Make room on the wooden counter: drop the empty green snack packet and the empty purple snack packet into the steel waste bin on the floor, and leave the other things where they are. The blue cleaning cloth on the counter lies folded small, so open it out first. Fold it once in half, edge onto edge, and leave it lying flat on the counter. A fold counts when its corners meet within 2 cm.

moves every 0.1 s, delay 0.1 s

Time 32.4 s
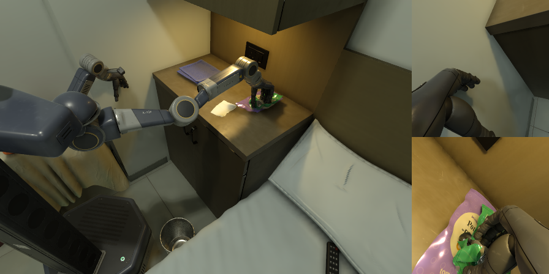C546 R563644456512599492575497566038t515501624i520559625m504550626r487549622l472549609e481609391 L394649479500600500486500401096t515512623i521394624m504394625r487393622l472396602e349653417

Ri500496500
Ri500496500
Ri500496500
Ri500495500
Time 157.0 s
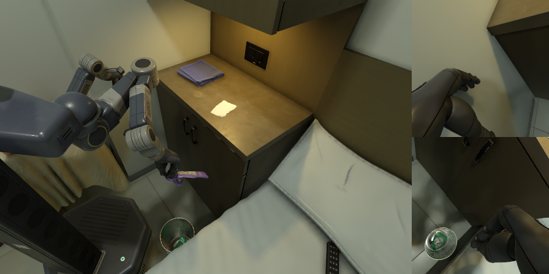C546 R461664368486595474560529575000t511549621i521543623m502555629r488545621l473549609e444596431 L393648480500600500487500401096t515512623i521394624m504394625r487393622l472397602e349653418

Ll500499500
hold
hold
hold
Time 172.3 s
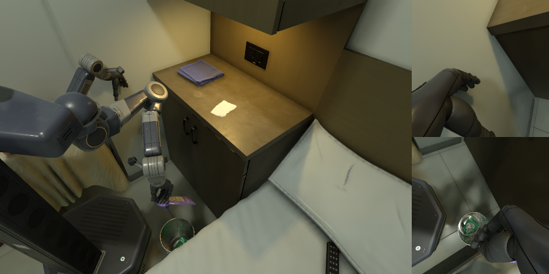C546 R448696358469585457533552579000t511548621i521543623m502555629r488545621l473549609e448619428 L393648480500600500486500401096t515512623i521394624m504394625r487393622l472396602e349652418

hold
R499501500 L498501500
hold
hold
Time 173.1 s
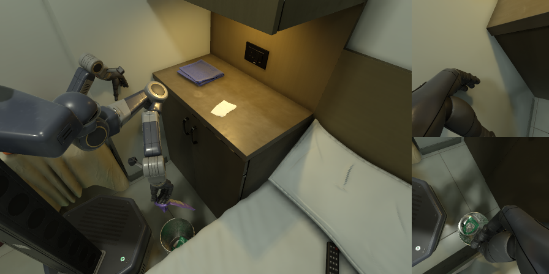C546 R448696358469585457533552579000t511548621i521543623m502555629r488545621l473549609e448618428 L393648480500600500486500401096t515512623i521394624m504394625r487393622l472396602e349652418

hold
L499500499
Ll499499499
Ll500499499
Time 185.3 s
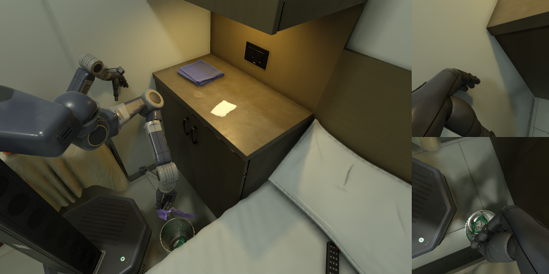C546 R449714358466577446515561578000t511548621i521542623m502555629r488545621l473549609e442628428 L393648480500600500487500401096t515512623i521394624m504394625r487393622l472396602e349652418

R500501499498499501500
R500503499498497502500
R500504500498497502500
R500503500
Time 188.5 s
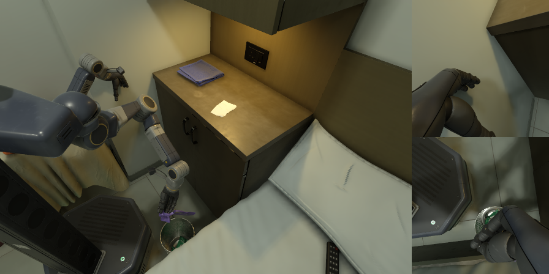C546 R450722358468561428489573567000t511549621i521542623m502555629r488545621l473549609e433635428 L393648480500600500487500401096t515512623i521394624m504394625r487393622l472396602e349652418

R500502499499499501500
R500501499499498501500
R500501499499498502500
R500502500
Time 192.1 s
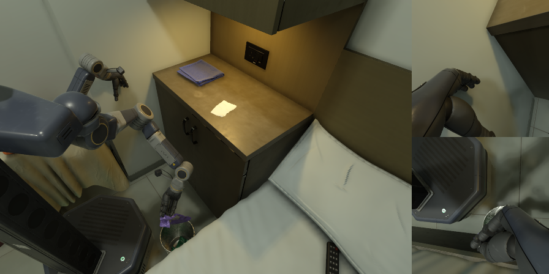C546 R451730358474547416468578553000t511549621i521542623m502555629r488545621l473549609e429643425 L393648480500600500487500401096t515512623i521394624m504394625r487393622l472396602e349653418

hold
R499502500
R499505499
R499504499
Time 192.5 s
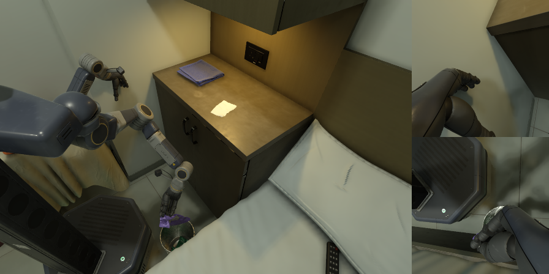C546 R451731358474547416468578553000t511549621i521542623m502555629r488545621l473549609e429644425 L393648480500600500487500401096t515512623i521394624m504394625r487393622l472396602e349652418

R499503499
R499502499
R499502499
R499502499
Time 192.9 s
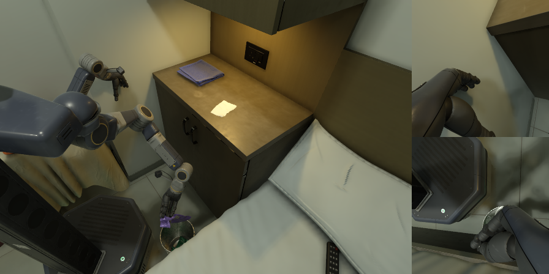C546 R451733357473547416468578553000t511549621i521542623m502555629r488545621l473549609e429645424 L393648480500600500487500401096t515512623i521394624m504394625r487393622l472396602e349653418

R499503499
R499503499
R499502499499499500500
R499503499
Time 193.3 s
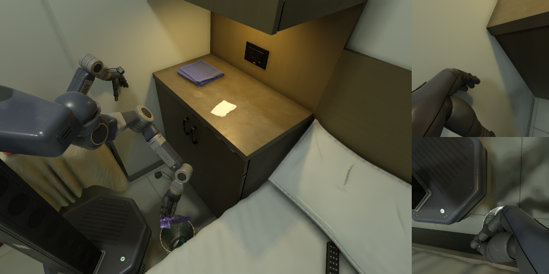C546 R451734357473546416468578553000t511549621i521542623m502555629r488545621l473549609e429645424 L393648480500600500487500401096t515512623i521394624m504394625r487393622l472396602e349653418

R499503499
R499503499
R499502500
R499502500
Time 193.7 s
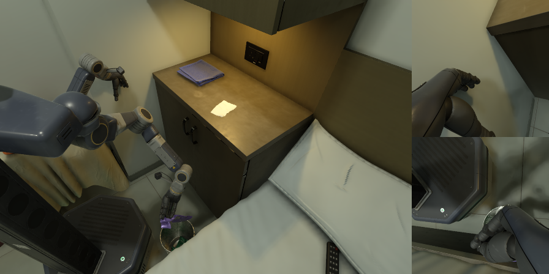C546 R450736357474546415467579552000t511549621i521542623m502555629r488545621l473549609e429646423 L393648480500600500487500401096t515512623i521394624m504394625r487393622l472396602e349653418

R499502499
R499502499
R499503499
R499503499
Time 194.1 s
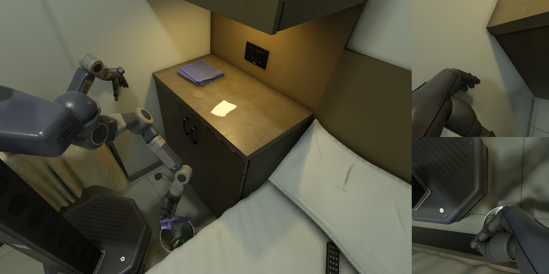C546 R450737357474546415467579552000t511549621i521542623m502555629r488545621l473549609e429647422 L393648480500600500487500401096t515512623i521394624m504394625r487393622l472396602e349653418

R499502499
R499502499
R499503499
R499503499
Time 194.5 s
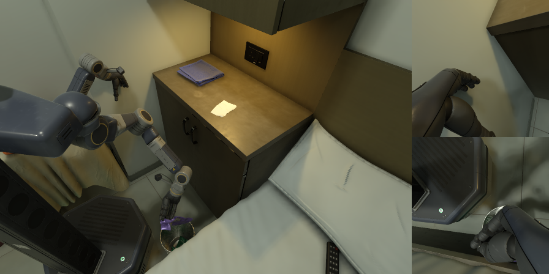C546 R450738356474546415467579552000t511549621i521542623m502555629r488545621l473549609e429648422 L393648480500600500487500401096t515512623i521394624m504394625r487393622l472396602e349653418

R499502499
R499502499
R499502499
R499502499
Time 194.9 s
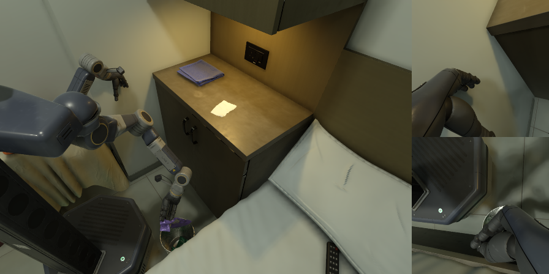C546 R450739356474546415467579552000t511549621i521542623m502555629r488545621l473549609e429649421 L393648480500600500487500401096t515512623i521394624m504394625r487393622l472396602e349653418

R499503499
R498503499
R499502499
R499502500
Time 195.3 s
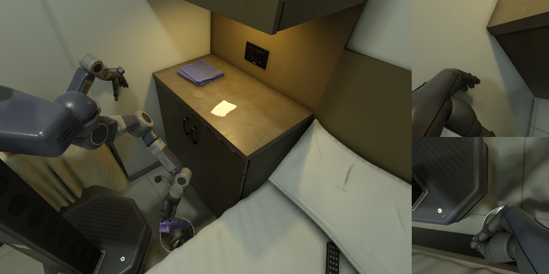C546 R449741356474546415467579552000t511549621i521542623m502555629r488545621l473549609e429650420 L393648480500600500487500401096t515512623i521394624m504394625r487393622l472396602e349653418

R499502500e503499500
R499503499
R499503499
R499503499
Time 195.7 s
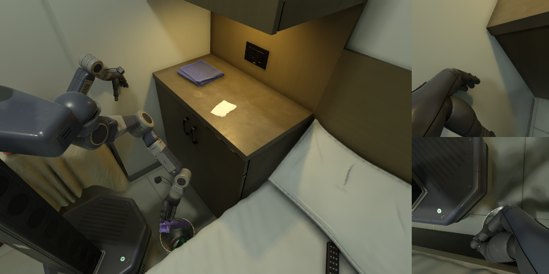C546 R449742356474546415467579552000t511549621i521542623m502555629r488545621l473549609e429650420 L393648480500600500487500401096t515512623i521394624m504394625r487393622l472396602e349653418

R499502499
R499502499
R499503499
R499503499500499500500
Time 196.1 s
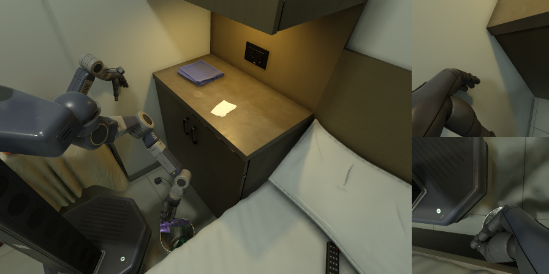C546 R449743356474546415467579552000t511549621i521542623m502555629r488545621l473549609e429651419 L393648480500600500487500401096t515512623i521394624m504394625r487393622l472396602e349653418

R499502499
R499502499
R499502499
R499502499
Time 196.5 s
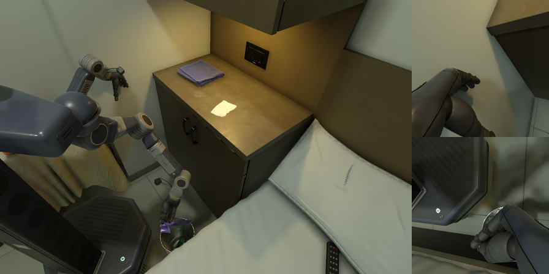C546 R449745355475546415466579552000t511549621i521542623m502555629r488545621l473549609e429651419 L393648480500600500487500401096t515512623i521394624m504394625r487393622l472396602e349653418

R499503499
R499503499
R499502500
R499503500
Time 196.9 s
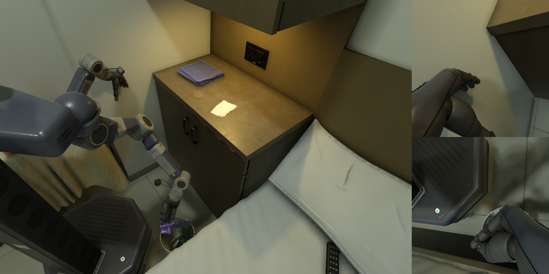C546 R449746355475546415467579552000t511549621i521542623m502555629r488545621l473549609e429652418 L393648480500600500487500401096t515512623i521394624m504394625r487393622l472396602e349653418

R499504499
hold
R499502499
R499502499
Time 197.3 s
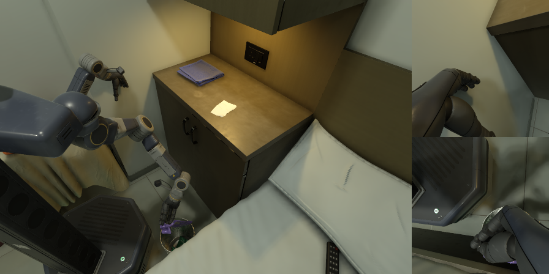C546 R448748355475546415467579552000t511549621i521542623m502555629r488545621l473549609e429653417 L393648480500600500487500401096t515512623i521394624m504394625r487393622l472396602e349653418

R500502499
R500502500
R499503500
R499503500
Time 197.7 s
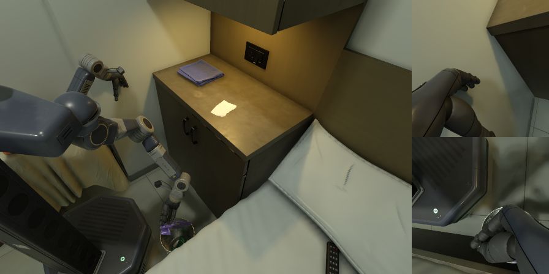C546 R448749355475546415467579552000t511549621i521542623m502555629r488545621l473549609e429654417 L393648480500600500487500401096t515512623i521394624m504394625r487393622l472396602e349653418

R499502500
R500503499
R500504499
hold
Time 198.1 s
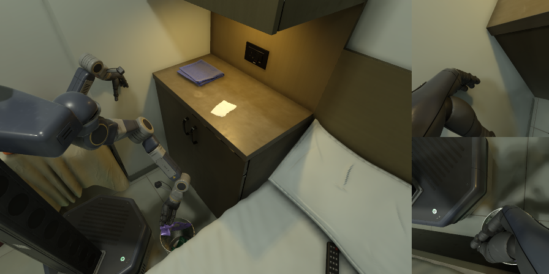C546 R448750355475546415467579552000t511549621i521542623m502555629r488545621l473549609e429655416 L393648480500600500487500401096t515512623i521394624m504394625r487393622l472396602e349653418

R499502500500500501500
hold
hold
hold
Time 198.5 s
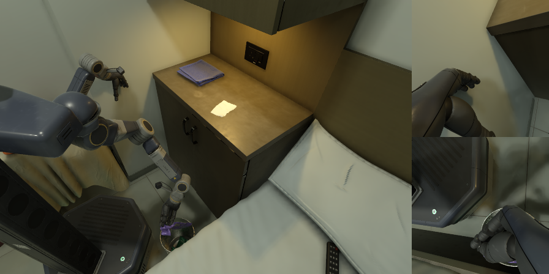C546 R448751355474545415466578552000t511549621i521542623m502555629r488545621l473549609e430655415 L393648480500600500487500401096t515512623i521394624m504394625r487393622l472396602e349653418

hold
hold
R500500500
hold
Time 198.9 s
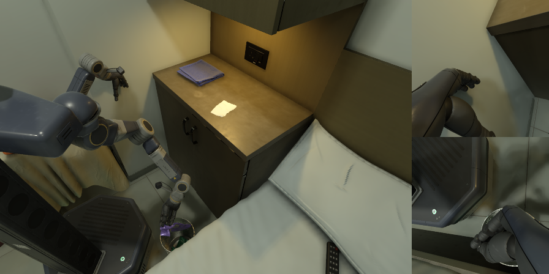C546 R448751355474545415466578552000t511549621i521542623m502555629r488545621l473549609e430655415 L393648480500600500487500401096t515512623i521394624m504394625r487393622l472396602e349653418

R500500500
hold
hold
hold
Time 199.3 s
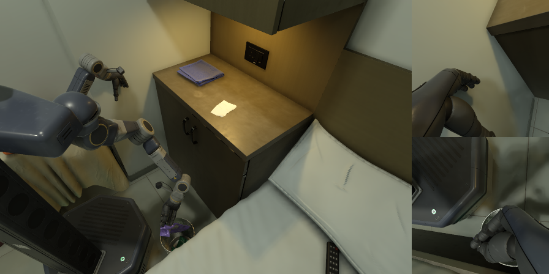C546 R449752355474545415466578552000t511549621i521542623m502555629r488545621l473549609e430656415 L393648480500600500487500401096t515512623i521394624m504394625r487393622l472396602e349653418

hold
hold
hold
hold
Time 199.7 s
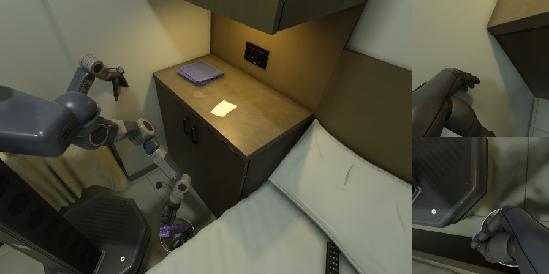C546 R449752355474545415466578552000t511549621i521542623m502555629r488545621l473549609e430656415 L393648480500600500487500401096t515512623i521394624m504394625r487393622l472396602e349653418

hold
hold
hold
hold
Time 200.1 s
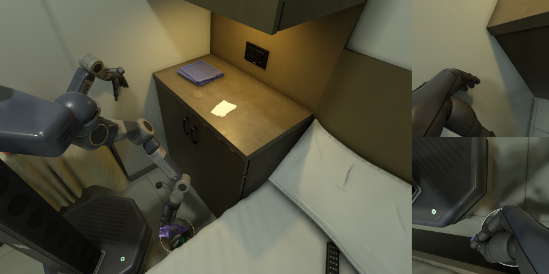C546 R449752355474545415466578552000t511549621i521542623m502555629r488545621l473549609e430656415 L393648480500600500487500401096t515512623i521394624m504394625r487393622l472396602e349653418

hold
hold
hold
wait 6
R500501499
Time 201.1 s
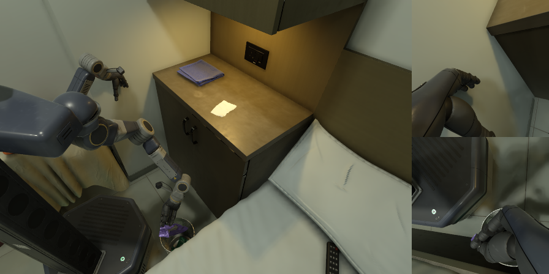C546 R449752355474545415466578552000t511549621i521542623m502555629r488545621l473549609e430656415 L393648480500600500487500401096t515512623i521394624m504394625r487393622l472396602e349653418

R500503499
R499503500
R499503500
R499503500
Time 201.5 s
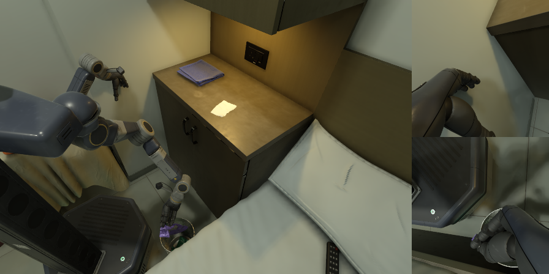C546 R449753355474545415466578552000t511549621i521542623m502555629r488545621l473549609e430656414 L393648480500600500487500401096t515512623i521394624m504394625r487393622l472396602e349653418

R500503499
R500504499
R500504500
R499503500
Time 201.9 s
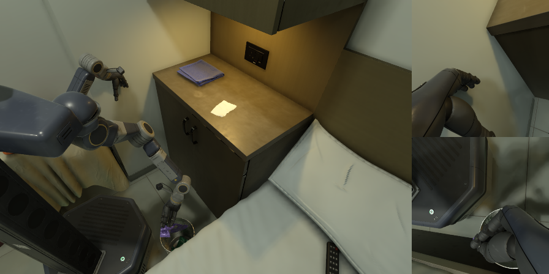C546 R449755355474545415466578552000t511549621i521542623m502555629r488545621l473549609e430657413 L393648480500600500486500401096t515512623i521394624m504394625r487393622l472396602e349653418

R499502500
R500502500
R500503499
R499503499
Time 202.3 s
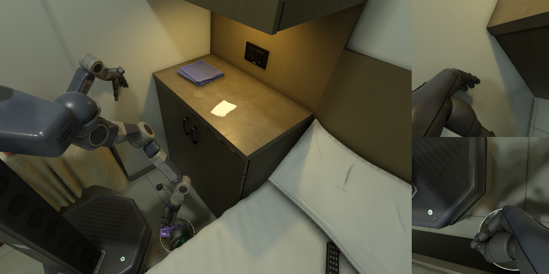C546 R449756355474545415466578552000t511549621i521542623m502555629r488545621l473549609e430658412 L393648480500600500487500401096t515512623i521394624m504394625r487393622l472396602e349653418

R499503499e503500499
R500503500
R500503501
R500504500
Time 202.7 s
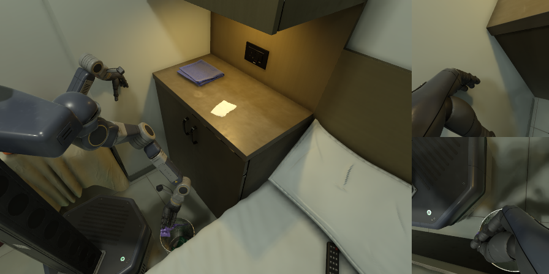C546 R448758355474545415466578552000t511549621i521542623m502555629r488545621l473549609e431659411 L393648480500600500487500401096t515512623i521394624m504394625r487393622l472396602e349653418

R500504500
R500503499
R500502499
R499502500
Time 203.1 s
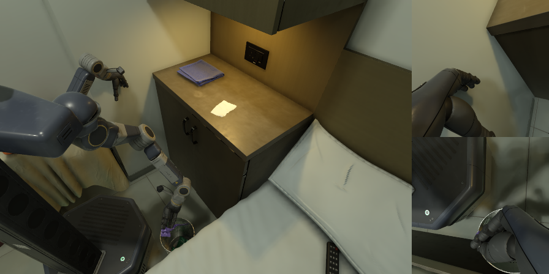C546 R449759355474545415466578552000t511549621i521542623m502555629r488545621l473549609e431660410 L393648480500600500487500401096t515512623i521394624m504394625r487393622l472396602e349653418

R499503500
R500503500
R500503500
R500503500
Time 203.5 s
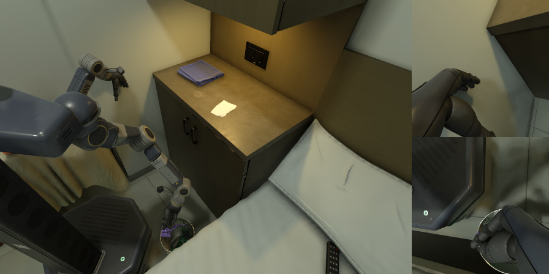C546 R449761355474545415466578552000t511549621i521542623m502555629r488545621l473549609e431660409 L393648480500600500487500401096t515512623i521394624m504394625r487393622l472396602e349653418

R500503500
R500503500
R500504500
R500503500
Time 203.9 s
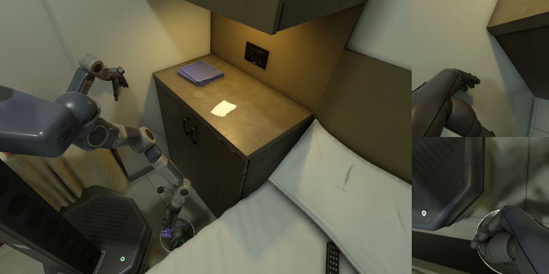C546 R449763355474545415466578552000t511549621i521542623m502555629r488545620l473549609e432661407 L393648480500600500487500401096t515512623i521394624m504394625r487393622l472396602e349653418

R500502500
R500503500
R500504500
R500503500
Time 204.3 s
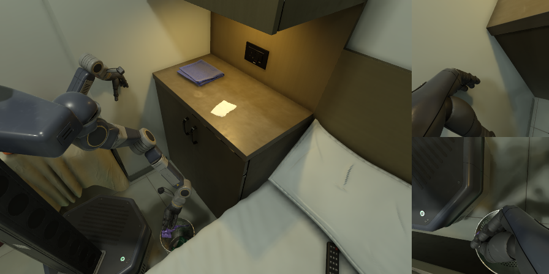C546 R449764355474545415466578552000t511549621i521542623m502555629r488545620l473549609e432662406 L393648480500600500487500401096t515512623i521394624m504394625r487393622l472396602e349653418

R500502500
R500502500
R500503500
R500504500
